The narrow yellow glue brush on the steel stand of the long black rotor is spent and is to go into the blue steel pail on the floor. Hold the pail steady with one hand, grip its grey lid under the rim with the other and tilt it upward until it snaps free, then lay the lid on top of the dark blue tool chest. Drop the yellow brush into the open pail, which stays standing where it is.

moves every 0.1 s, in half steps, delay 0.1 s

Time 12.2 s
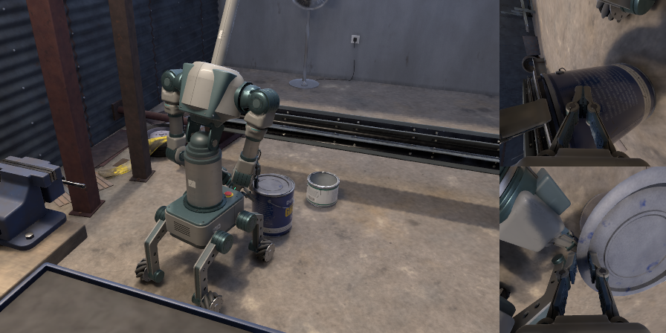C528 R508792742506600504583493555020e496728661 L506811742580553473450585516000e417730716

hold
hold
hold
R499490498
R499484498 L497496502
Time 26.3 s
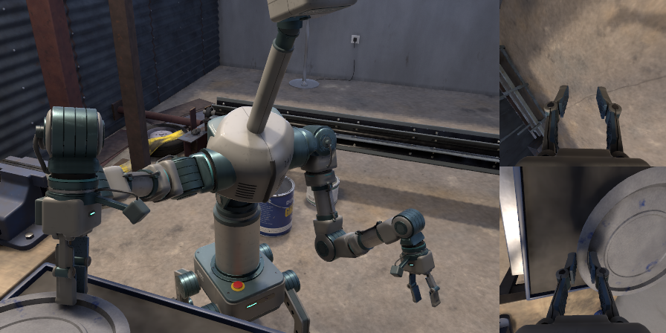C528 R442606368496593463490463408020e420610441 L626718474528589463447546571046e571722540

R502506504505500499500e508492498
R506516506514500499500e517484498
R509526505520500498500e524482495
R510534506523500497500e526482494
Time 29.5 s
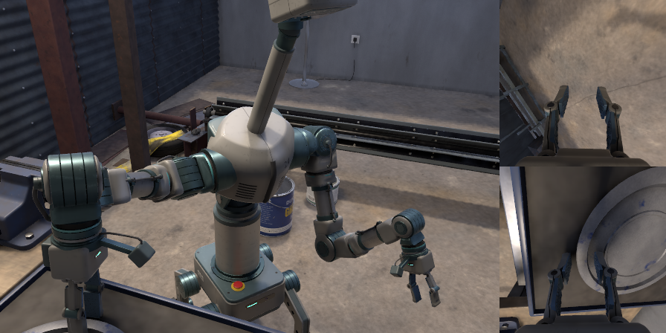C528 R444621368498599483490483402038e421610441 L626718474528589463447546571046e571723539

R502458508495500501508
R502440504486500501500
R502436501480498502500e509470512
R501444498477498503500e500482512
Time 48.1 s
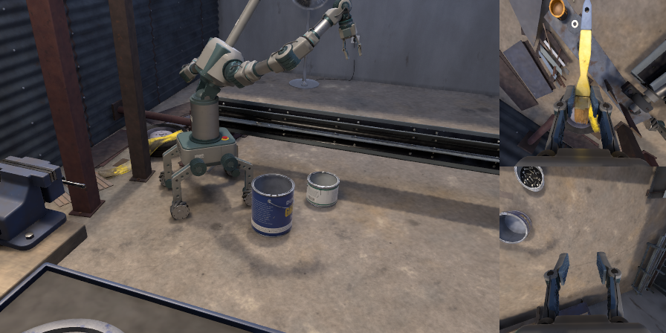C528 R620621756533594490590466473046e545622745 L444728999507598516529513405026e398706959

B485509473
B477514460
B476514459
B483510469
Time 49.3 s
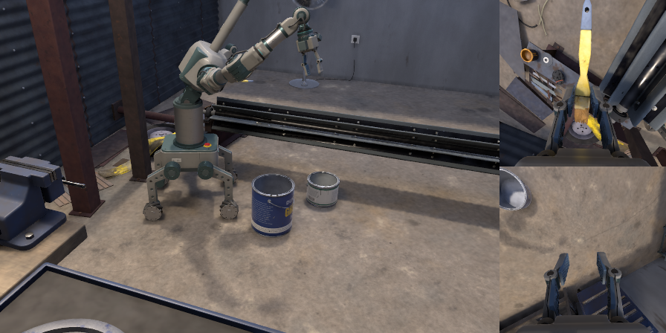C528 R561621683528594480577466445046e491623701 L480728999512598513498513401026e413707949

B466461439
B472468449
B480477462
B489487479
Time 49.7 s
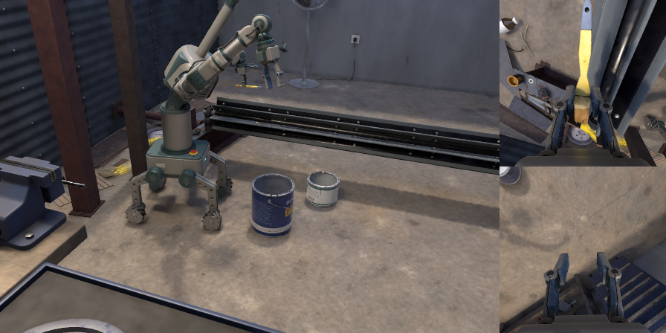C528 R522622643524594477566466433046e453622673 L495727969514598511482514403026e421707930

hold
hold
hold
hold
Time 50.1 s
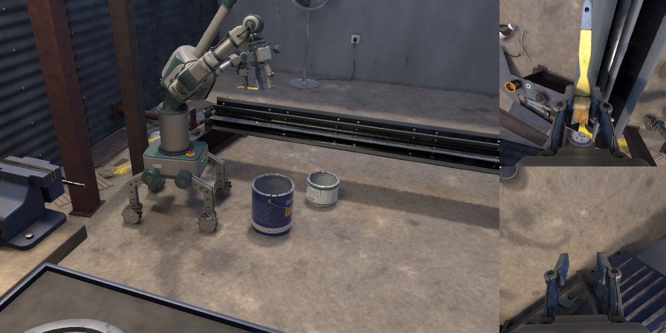C528 R517621641523594475565466432046e445622668 L497729966514598510479513403026e423707926

hold
hold
hold
hold
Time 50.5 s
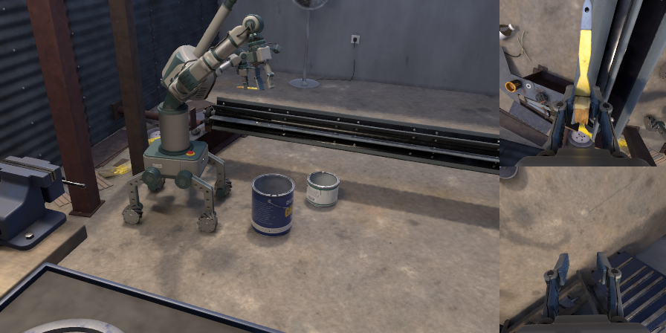C528 R517621640523594475565466432046e445622668 L497728966515598510479513403026e422707926

hold
L514496489502506500500e502484510
L532496476504514501500e506470519
L559496457505524503500e525470524
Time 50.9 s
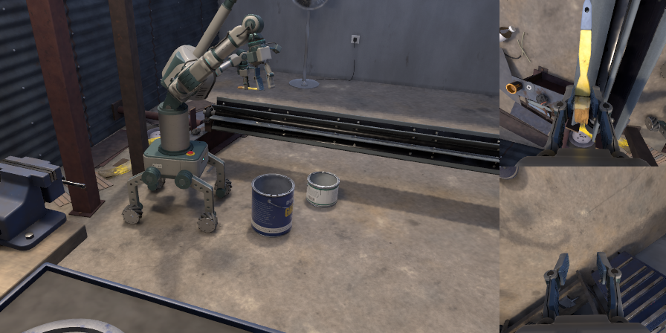C528 R517621640524594475565466432046e445622668 L499728964515598511476514404026e422706927

L581498440505532503500e547472526
L597496429507538503500e564468527
L602494424509542502500e574458527
L602494422509544502500e580448526
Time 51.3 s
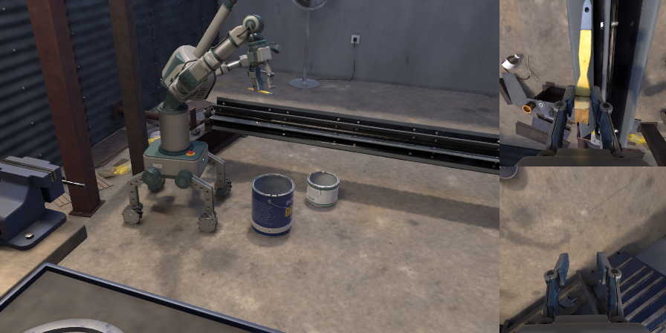C528 R517621640523594475565466432046e445622668 L517729952513598512454517413026e430699932

L599494417508544501500e584440523
L591496408508542501500e584440517
L580498404506540499500
L557496422504532499500
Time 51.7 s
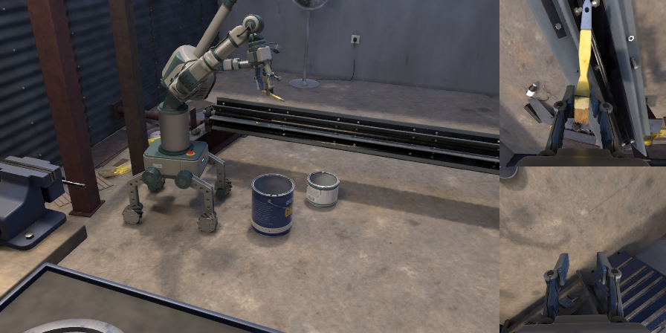C528 R517621640523594475565466432046e445622668 L537729934514598515429521433026e448687938

L537496444502524498500
L526498455502518498500e540468497
L525498457502516498500e538516487
L528496452504518499500e540562474
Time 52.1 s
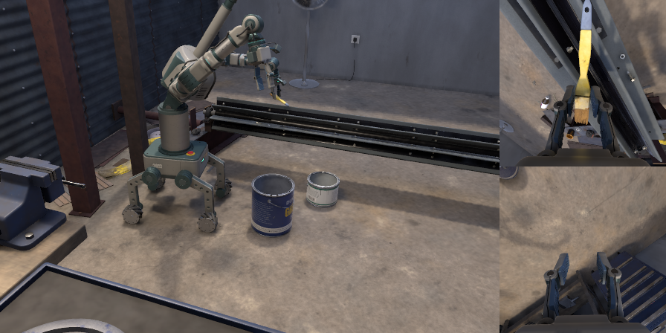C528 R517621640524594475565466432046e445622668 L546730922517597516419523446026e459674939

L542500429506528499500e559586457
L556498406508536499500e579584441
L557500390510540498500e585574433
L550502383510540498500e581560430
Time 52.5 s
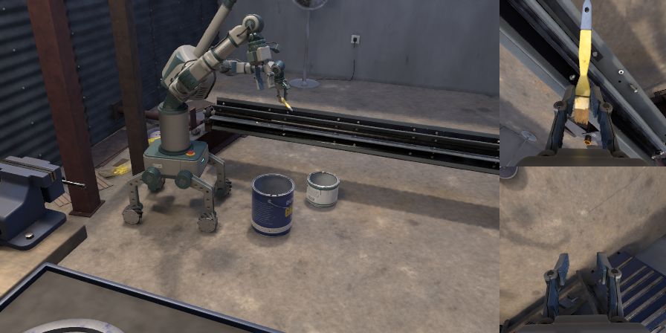C528 R517620640524594475565466432046e445622668 L556731906520597517409524466026e471688931

L539506379509540496500
L530506377509540496500
L522510376508540497500
L522512376508540497500
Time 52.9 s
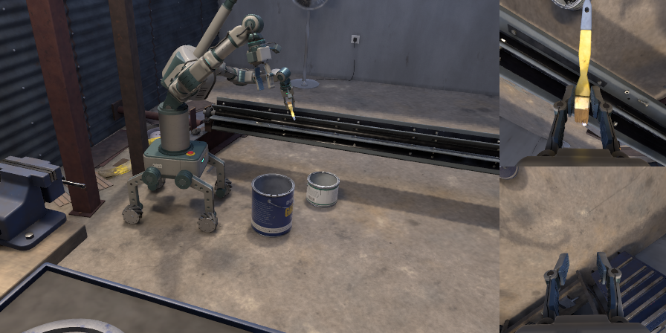C528 R517621640524594475565466432046e445622668 L565734880526595517404527497026e486699917

L518512377508540497500
L512512378508540497500e546520429
L502514378507538495500e539516434
L492518377507538493500
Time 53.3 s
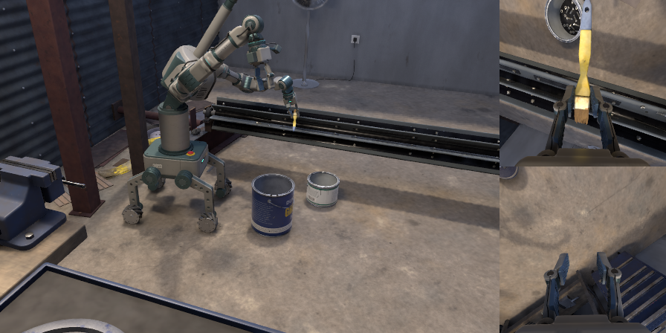C528 R517621640523594475565466432046e445622668 L569737857531594516407527523026e497705902

L482520377507540493500
L478520378507540495500
L475520376505538495500e522516429
L474520379505538495500e520512429
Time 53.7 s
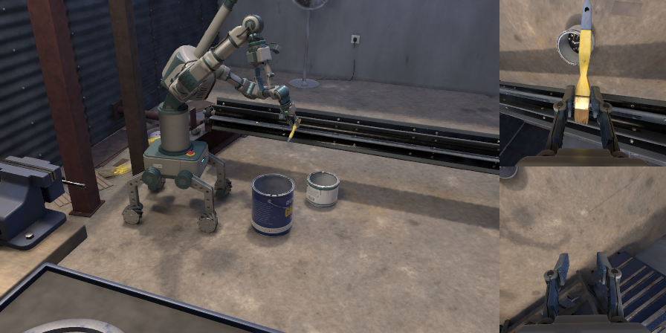C528 R517621640524594475565466432046e445622668 L566742826540591511421528554026e503709888

L466522382505538493500e514514430
L457524386505540493500e506516432
L447524390505540493500e501516437
L440522393504538491500e497518438
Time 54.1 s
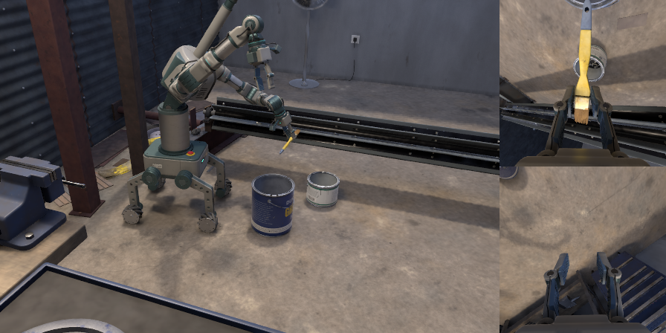C528 R517621640524594475565466432046e445622668 L559748801546589503441528576026e506712874

L436524396504538491500e495518438
L434526396503538493500e488522435
L437530402503536493500e482524434
L441538409503532493500e481522438
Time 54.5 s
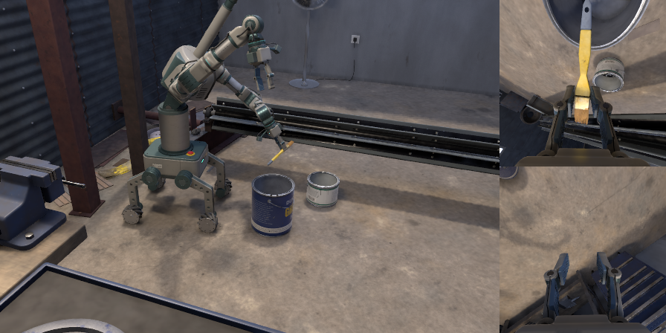C528 R517621640524594475565466432046e445622668 L546755777550586493466527590026e505716860

L455554431503524495500e479520453
L472570456502516498500e476520470
L486566480498508498500e479518488
L495550497
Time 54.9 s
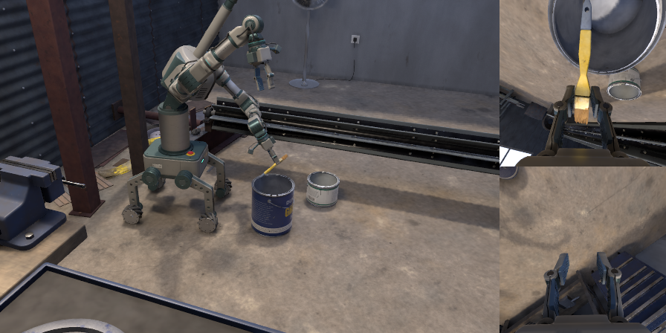C528 R517621640524594475565466432046e445622668 L538768764551585487482526595026e501720850

L501526504
L501506504500500500500
hold
hold
L500512502
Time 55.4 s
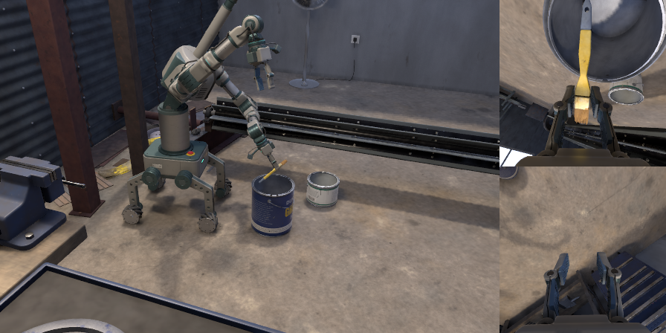C528 R517621640524594475565466432046e445622668 L538773764551585486482527595026e498722850

L500532502
L500552500
L500566500e483512487
L500572500e483512483
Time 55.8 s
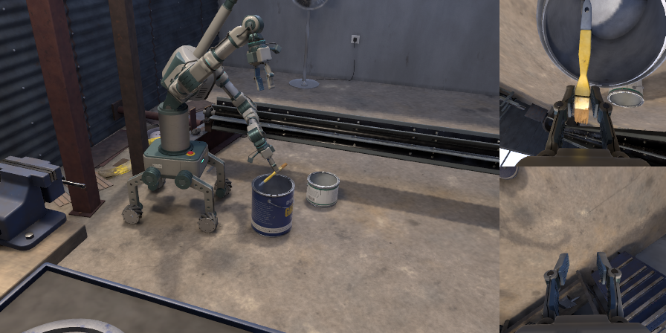C528 R517621640524594475565466432046e445622668 L538780764551585486482526595026e496724849

L498570500e480514481
L498558500e482512481
L498540502
L498518502
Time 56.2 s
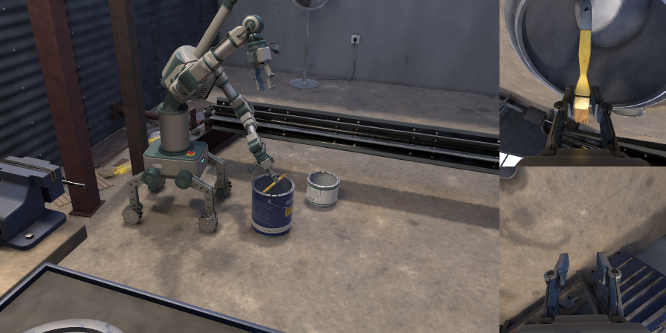C528 R517621640523594475565466432046e445622668 L538795764551585486482526595026e493727846

L498504502
hold
hold
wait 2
L498494500
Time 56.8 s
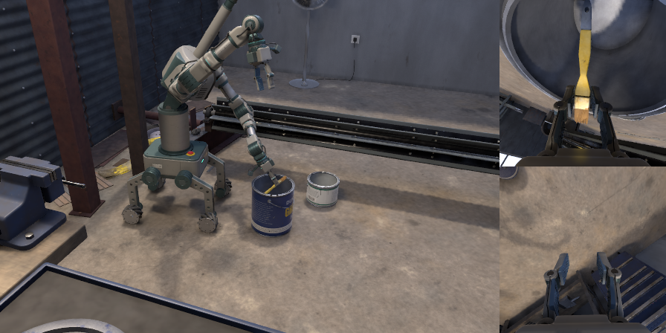C528 R517621640524594475565466432046e445622668 L538798764551585486482527595026e492728845

hold
L500496500
hold
hold
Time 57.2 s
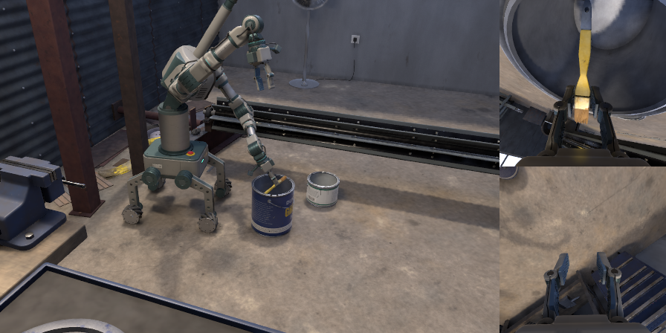C528 R517621640524594475565466432046e445622668 L538798764551585486482526595026e492728845

L498496500500500500529
hold
hold
hold
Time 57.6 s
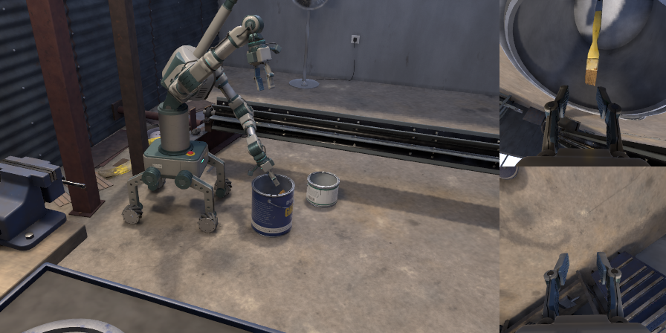C528 R517621640524594475565466432046e445622668 L538798764551585486482526595054e492728845

L498494502
L497480505
L495460507
L492438510
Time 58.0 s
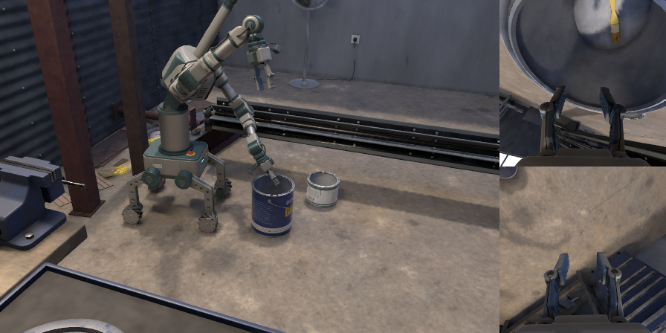C528 R517621640524594475565466432046e445622668 L538796764551585486482526595055e492728846

L486424515500500500511e519488525
L480416522e522484531
L475410529500498500520e518486533
L469406532e516488532
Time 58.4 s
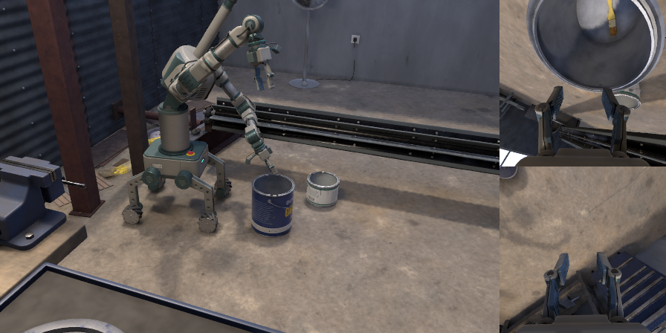C528 R517621640524594475565466432046e445622668 L535782767551585486482527595063e495725852

L468410534e515488528
L473426529
L480446522
L488470512
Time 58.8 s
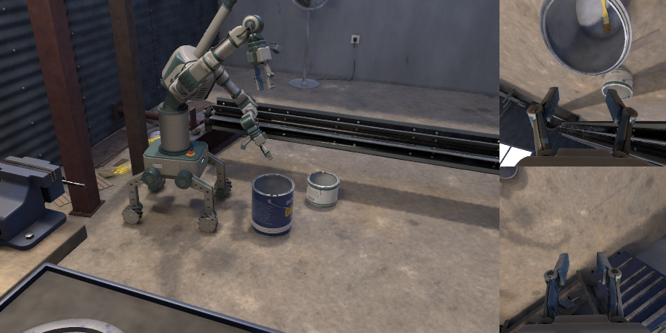C528 R517621640524594475565466432046e445622668 L528763773551585486482527594075e498723859

hold
hold
hold
hold
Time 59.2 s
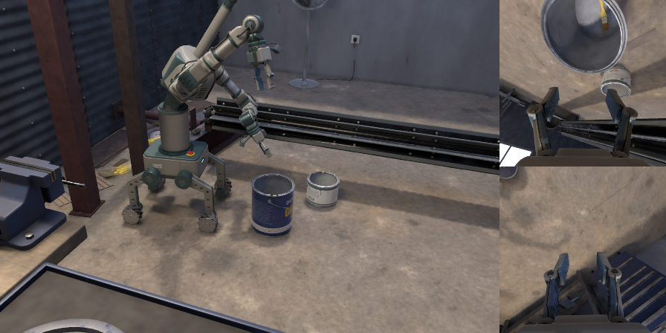C528 R517621640524594475565466432046e445622668 L527761774551585486481527595075e498723860

hold
hold
hold
hold
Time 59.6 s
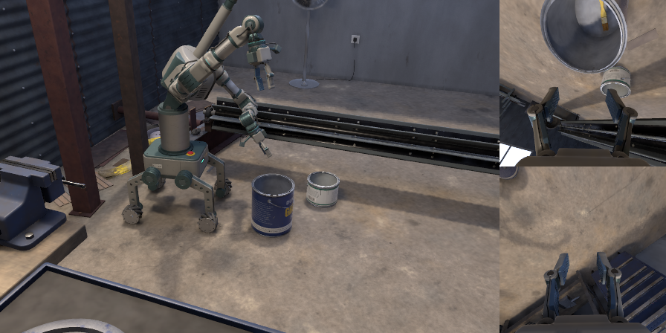C528 R517621640524594475565466432046e445622668 L527761774551585486481527595075e498723860

hold
hold
hold
hold
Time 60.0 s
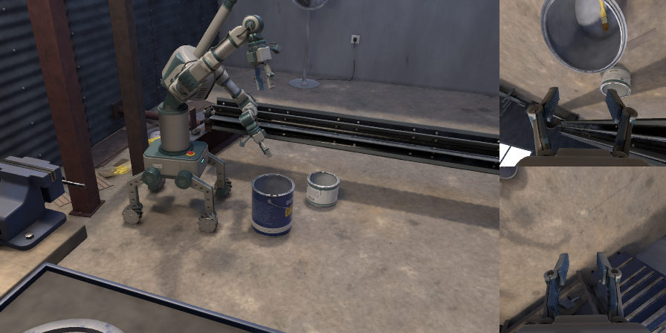C528 R517621640524594475565466432046e445622668 L527761774551585486481527595075e498723860

done
